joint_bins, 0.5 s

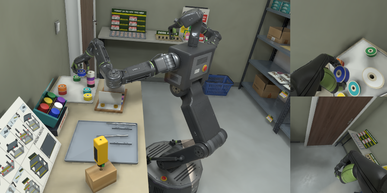R joints 97 72 -64 114 81 -91 40, 449 -325 1121, -1 0 -100, 100 1 -1, 0, tips 14 38 123, 19 49 125, 7 44 69, -10 41 61, -21 40 55. L joints 52 70 -34 98 46 -94 61, 489 512 1000, 0 0 -100, -65 -76 0, 49, tips 15 -13 124, 24 -76 125, 6 -76 125, -10 -41 57, -22 -41 52. Torso joints 395. Base. Camera -749 1218 1652, 59 -64 -50, -69 -71 9

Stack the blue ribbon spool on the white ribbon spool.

128 128 128 128 128 128 128 0 128 128 128 128 128 128 128 128 128 128 128 128 128 128 128 134 114 117 153 121 105 155 91 128 128 128 128 128 128 128 128 128 128 127 127 128 127 127 128 128 128 128
